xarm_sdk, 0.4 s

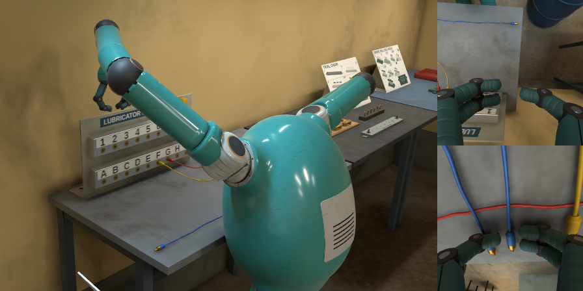R 209 -492 2, -22 14 -96, -18 -98 -10, 23, tips 0 -21 129, 12 19 128, -12 20 130. L 440 268 384, -14 1 -99, 1 100 1, 24, tips 0 22 129, 12 -20 130, -12 -20 130. Base. Camera -756 1201 861, 60 -72 -36, -75 -65 5
right.set_servo_cartesian([209.3, -492.4, 2.1, -174.0, 14.2, -9.2])
right.set_gripper_position(154)
right.move_thumb(0.0, -20.8, 129.2)
right.move_index(11.5, 18.5, 127.7)
right.move_middle(-11.5, 19.9, 130.4)
left.set_servo_cartesian([440.0, 268.2, 384.2, 179.5, -7.8, 179.7])
left.set_gripper_position(163)
left.move_thumb(0.0, 21.5, 129.2)
left.move_index(11.5, -19.5, 130.2)
left.move_middle(-11.5, -20.1, 130.3)
base.move(0.0, 0.0, 0.0)

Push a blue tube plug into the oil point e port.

right.set_servo_cartesian([208.8, -491.3, -0.5, -173.6, 14.4, -9.0])
right.set_gripper_position(166)
right.move_thumb(0.0, -20.4, 129.5)
right.move_index(11.5, 21.6, 133.1)
right.move_middle(-11.5, 20.3, 130.2)
left.set_servo_cartesian([439.5, 267.7, 385.4, 179.5, -7.7, 179.7])
left.set_gripper_position(161)
left.move_thumb(0.0, 21.6, 129.2)
left.move_index(11.5, -19.7, 130.3)
left.move_middle(-11.5, -19.4, 130.5)
